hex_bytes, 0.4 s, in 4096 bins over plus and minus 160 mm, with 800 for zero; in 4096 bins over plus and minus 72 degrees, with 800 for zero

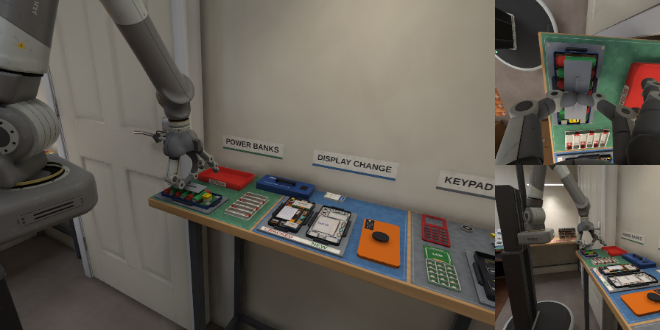R -179 359 791, 4 100 9, 48 -10 87, 0, tips 0 -13 158, 30 114 165, 0 8 160, -30 114 165. Base. Camera 406, 1 35 94, 100 -2 0

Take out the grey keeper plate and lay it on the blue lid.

7148A978A7F6807755FFF8008008008008107F680080080080080C7F6800800800
